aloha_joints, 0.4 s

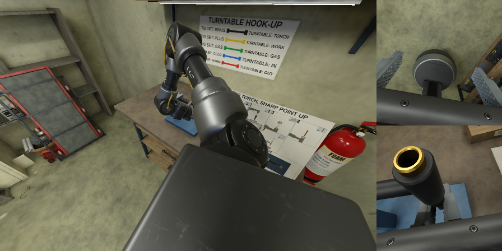R joints -58 134 0 120 -73 -25 77, 297 -677 947, -16 -77 -61, -98 20 0, 12. L joints 119 -3 -127 60 -72 44 150, 626 85 1104, 0 0 -100, 0 -100 0, 110. Torso joints 743. Base. Head -66 43. Camera 83 -77 1444, 30 -67 -68, -91 -41 0
[2.085, -0.055, -2.213, 1.040, -1.257, 0.773, 2.620, 1.00, -1.009, 2.333, -0.004, 2.086, -1.277, -0.442, 1.338, 0.11, 0.743, 0.000, 0.000, 0.000, -1.151, 0.752]

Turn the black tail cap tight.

[2.086, -0.055, -2.211, 1.043, -1.258, 0.771, 2.622, 1.00, -1.053, 2.392, 0.042, 2.131, -1.302, -0.412, 1.437, 0.11, 0.743, 0.000, 0.000, 0.001, -1.148, 0.751]
